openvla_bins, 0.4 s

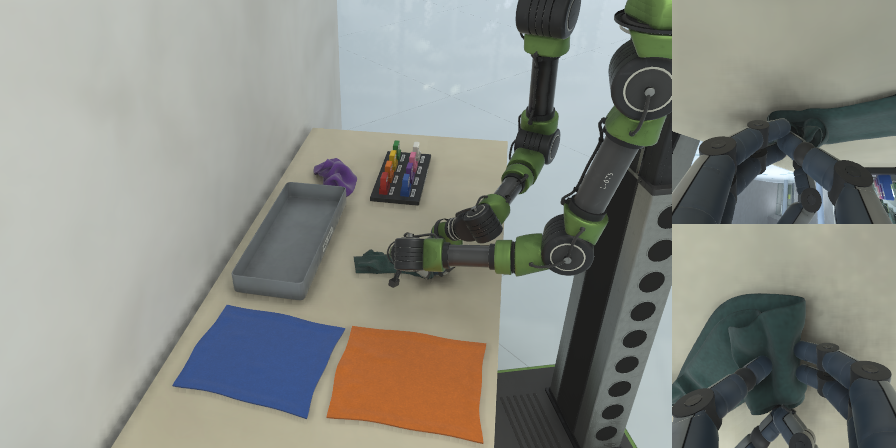R 268 112 1721, -17 69 70, 70 59 -40, 19, tips 0 -19 146, 12 17 147, -12 17 147. L 232 120 1687, 49 34 80, -72 -36 60, 0, tips 0 3 144, 12 -3 146, -12 -4 146. Base. Camera 1080, -4 -83 -55

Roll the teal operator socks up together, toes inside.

126 127 129 126 127 127 8 128 132 128 128 124 128 128 124 128 128 128 128 128 128 128 0 128 128 128 128 128 128 128 128 128 128 128 128
